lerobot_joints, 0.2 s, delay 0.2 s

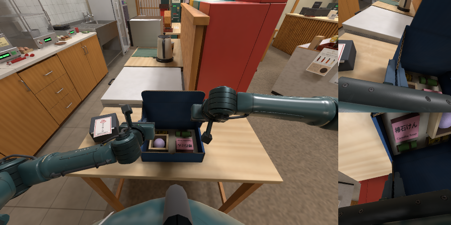R joints 85 38 -91 119 -129 83 84, 487 -109 174, 56 1 -83, 0 100 1, 2. L joints 44 38 -70 129 -8 -88 76, 484 124 158, 90 2 -44, 3 -100 0, 2. Torso joints 404. Base. Camera 112 4 537, 75 3 -66, 4 -100 0
{"right_j1.pos": 85.4, "right_j2.pos": 38.0, "right_j3.pos": -90.8, "right_j4.pos": 119.0, "right_j5.pos": -128.5, "right_j6.pos": 83.4, "right_j7.pos": 83.8, "right_grip.pos": 2, "left_j1.pos": 43.8, "left_j2.pos": 38.5, "left_j3.pos": -70.1, "left_j4.pos": 128.7, "left_j5.pos": -7.6, "left_j6.pos": -87.9, "left_j7.pos": 75.8, "left_grip.pos": 2, "t1.pos": 403.7, "forward.pos": 0.0, "left.pos": 0.0, "turn_left.pos": 0.0}

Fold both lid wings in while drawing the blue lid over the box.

{"right_j1.pos": 80.2, "right_j2.pos": 38.5, "right_j3.pos": -97.0, "right_j4.pos": 128.2, "right_j5.pos": -150.4, "right_j6.pos": 87.4, "right_j7.pos": 97.8, "right_grip.pos": 0, "left_j1.pos": 36.7, "left_j2.pos": 38.4, "left_j3.pos": -78.3, "left_j4.pos": 125.8, "left_j5.pos": -31.6, "left_j6.pos": -85.4, "left_j7.pos": 86.7, "left_grip.pos": 0, "t1.pos": 402.8, "forward.pos": 0.2, "left.pos": 0.0, "turn_left.pos": 0.0}
